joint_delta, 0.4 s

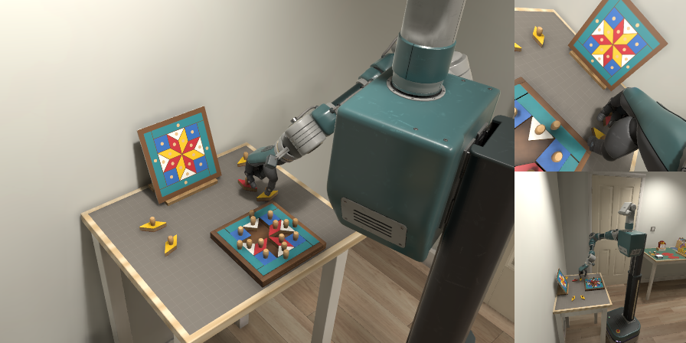R joints 62 63 -104 121 14 -57 89, 440 -193 71, 1 0 -100, 100 -1 1, 16, tips 15 25 124, 15 69 125, 7 43 74, -10 40 66, -21 38 58. Torso joints 818. Camera -163 673 923, 46 -65 -61, -80 -60 3

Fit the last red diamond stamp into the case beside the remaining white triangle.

R548484496352598626403500t500500500i500500500m500500500r500500500l500501501
